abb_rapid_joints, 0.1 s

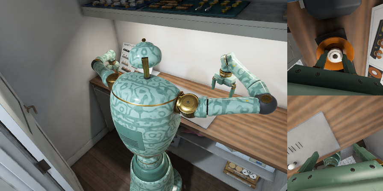R joints 127 74 -97 124 -118 130 -153, 370 -335 1087, -2 0 -100, -39 -92 1, 110. L joints 103 72 -110 55 129 -93 72, 461 642 910, 1 -2 -100, 89 -46 1, 45. Torso joints 296. Base. Camera -541 -443 1772, 62 48 -63, 54 -83 -10
T_ROB_R: MoveAbsJ [127.2,74.4,-97.0,123.8,-118.2,129.7,-152.7], vmax, fine, tool0;
T_ROB_R: g_MoveTo 110.0;
T_ROB_L: MoveAbsJ [103.4,71.8,-110.2,54.8,129.4,-93.0,71.8], vmax, fine, tool0;
T_ROB_L: g_MoveTo 44.7;
Set_torso [295.8];
Set_base [0.0,0.0,0.0];

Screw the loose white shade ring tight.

T_ROB_L: MoveAbsJ [102.2,72.1,-107.9,55.3,128.4,-93.5,58.9], vmax, fine, tool0;
T_ROB_L: g_MoveTo 36.7;
Set_base [0.1,0.2,0.0];
